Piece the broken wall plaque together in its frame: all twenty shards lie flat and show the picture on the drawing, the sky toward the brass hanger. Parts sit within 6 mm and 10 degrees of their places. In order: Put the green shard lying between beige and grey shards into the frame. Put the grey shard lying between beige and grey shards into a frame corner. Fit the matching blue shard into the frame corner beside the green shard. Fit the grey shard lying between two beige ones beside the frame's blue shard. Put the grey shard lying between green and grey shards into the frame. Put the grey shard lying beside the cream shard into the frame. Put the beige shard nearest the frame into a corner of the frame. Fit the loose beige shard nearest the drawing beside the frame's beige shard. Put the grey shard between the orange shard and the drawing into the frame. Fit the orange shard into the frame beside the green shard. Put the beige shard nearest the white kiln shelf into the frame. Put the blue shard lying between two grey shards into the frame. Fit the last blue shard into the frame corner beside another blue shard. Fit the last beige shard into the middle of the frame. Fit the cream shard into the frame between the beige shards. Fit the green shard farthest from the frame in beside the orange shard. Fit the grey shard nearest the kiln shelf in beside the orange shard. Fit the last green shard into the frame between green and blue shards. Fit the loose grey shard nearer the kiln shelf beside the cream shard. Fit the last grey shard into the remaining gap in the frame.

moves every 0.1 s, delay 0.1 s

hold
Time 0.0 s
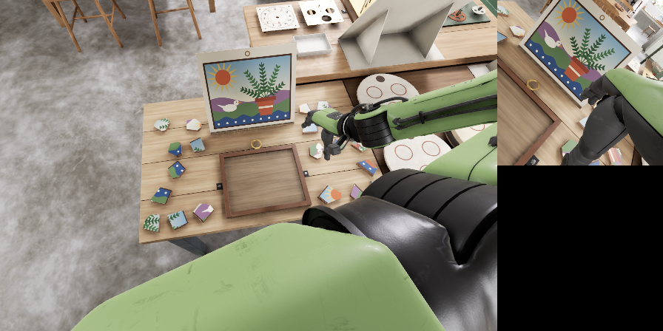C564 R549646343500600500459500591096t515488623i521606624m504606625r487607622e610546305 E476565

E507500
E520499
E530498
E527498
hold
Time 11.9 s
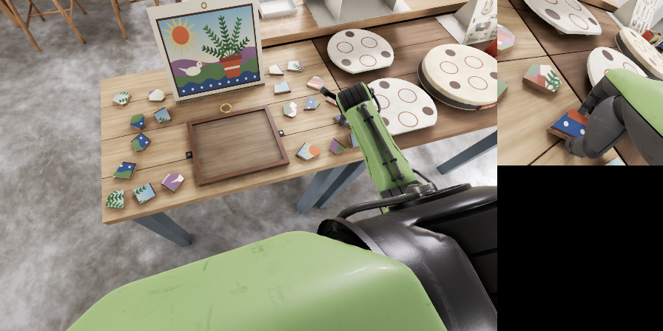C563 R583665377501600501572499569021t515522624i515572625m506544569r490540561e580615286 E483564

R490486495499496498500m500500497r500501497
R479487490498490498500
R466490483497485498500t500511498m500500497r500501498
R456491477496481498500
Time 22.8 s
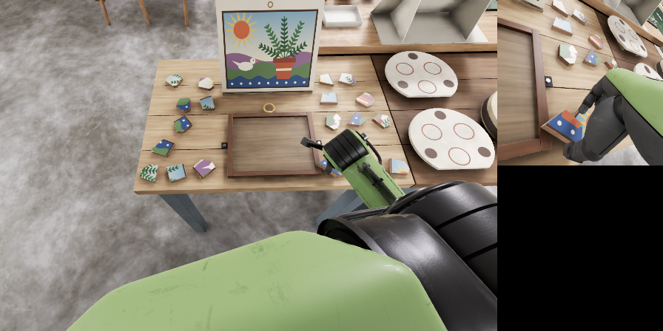C563 R562655332501600491558507581031t515515625i515578626m506544575r490540566e589616256 E483564

hold
hold
hold
hold
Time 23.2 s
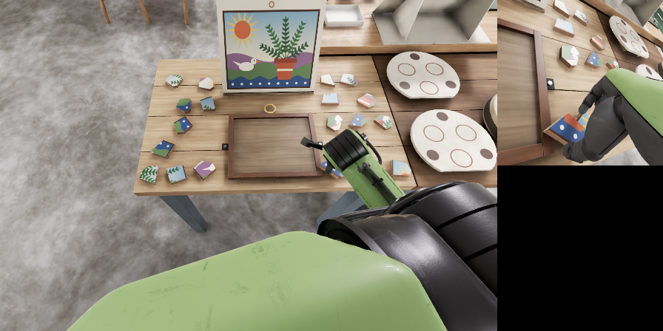C563 R563656332502600490558507581031t515515625i515578626m506544575r490540566e589616255 E483564

hold
hold
hold
R501501499503500501500
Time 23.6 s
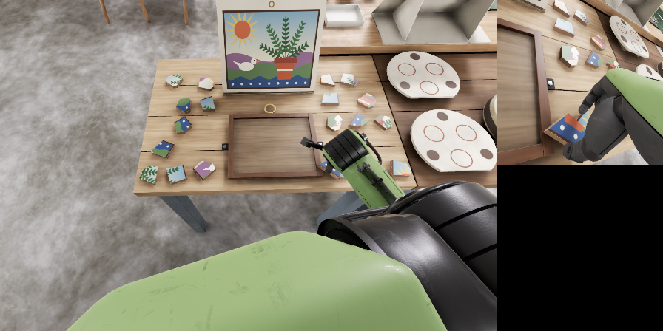C563 R563656331502599490558507581031t515515625i515578626m506544575r490540566e589616254 E483564

R502503498504499502500
R502507498504499502500
R501510498502499502500t500505500i500496500
R501511499501499502500t500506500i500495500
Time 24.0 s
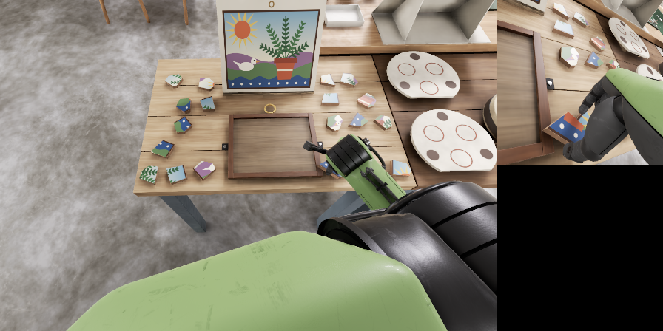C563 R563658331499600495557505582031t515515625i515578626m506544575r490540566e592613251 E483564

R500510500i500495500
Rt500505500i500495500
R499502500t500505500i500494500
Rt500501500i500499500
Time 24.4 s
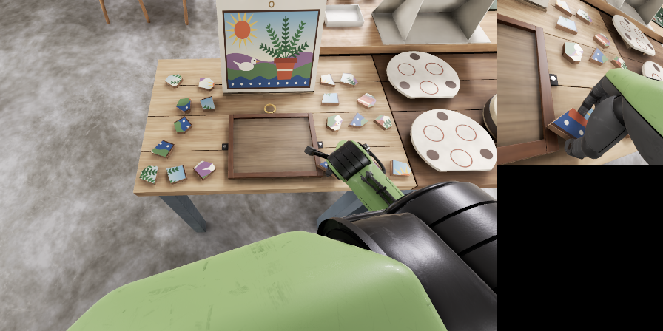C563 R564661331498600495556506582023t515520625i515573626m506544575r490540566e592613250 E483564

Rt500504499i500495499m500500499r500500499
Rt500509498i501490498m500500497r500500497
Rt501511497i502488497
Rm500500497r500500497
R500500500t501512498i501487498m500500497r500500497
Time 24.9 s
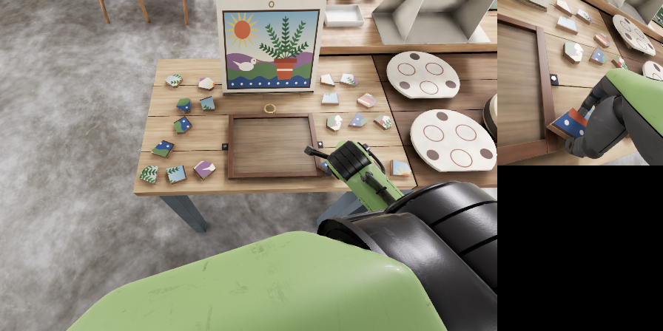C563 R563661331497600495556506582021t515521624i516571625m506544571r490540563e592614250 E483564

R500499500t501513498i501488498m500500497
R500495500m500500497r500500497
R499490500500500499500
R497489498499497498500m500500497r500501497
